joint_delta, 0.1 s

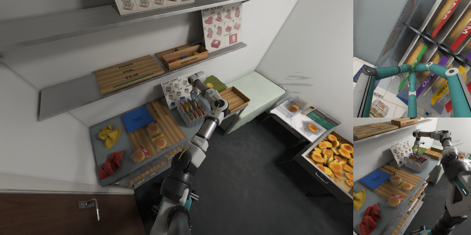R joints 61 111 -75 69 104 -78 -90, 149 -900 147, 4 -4 -100, 66 75 0, 5, tips 0 -8 200, 7 5 200, -8 5 200. Torso joints 390. Base. Head -68 56. Camera 15 -80 1053, 21 -51 -84, -93 -37 0

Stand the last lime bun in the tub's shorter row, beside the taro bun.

R500497497497500503499497t500503499i499498500m501499500 B500500500 E501500
